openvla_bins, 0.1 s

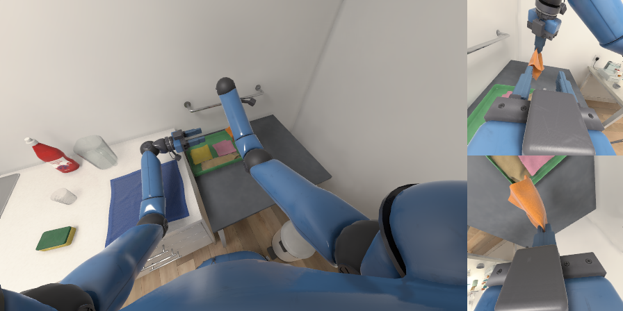R 37 -175 800, 30 40 87, -3 -90 43, 3. L -153 -95 723, 92 -31 24, 39 73 -56, 50. Base. Head -10 52. Camera 1596, 0 -61 -79

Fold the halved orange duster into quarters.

128 128 128 128 129 134 12 125 124 130 129 134 131 135 128 128 128 128 128
